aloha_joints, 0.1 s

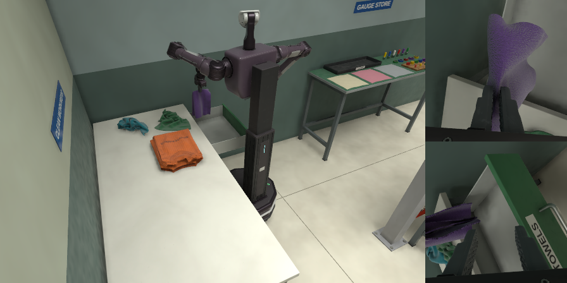R joints 53 89 -114 125 10 -2 -40, 354 -216 908, 53 55 -64, -45 -46 -77, 44. L joints 109 29 -125 107 -54 -8 -106, 510 109 994, 30 -5 -95, -95 1 -30, 8. Torso joints 825. Base. Camera -1201 1016 1921, 69 -41 -60, -53 -85 -3
[1.895, 0.510, -2.179, 1.871, -0.942, -0.139, -1.844, 0.07, 0.917, 1.546, -1.990, 2.175, 0.173, -0.037, -0.693, 0.40, 0.825, 0.000, 0.000, 0.000]

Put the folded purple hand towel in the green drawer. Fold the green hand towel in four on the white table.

[1.791, 0.504, -2.180, 1.817, -0.888, -0.226, -1.944, 0.04, 0.918, 1.549, -1.990, 2.179, 0.171, -0.036, -0.694, 0.40, 0.824, 0.000, 0.000, 0.000]
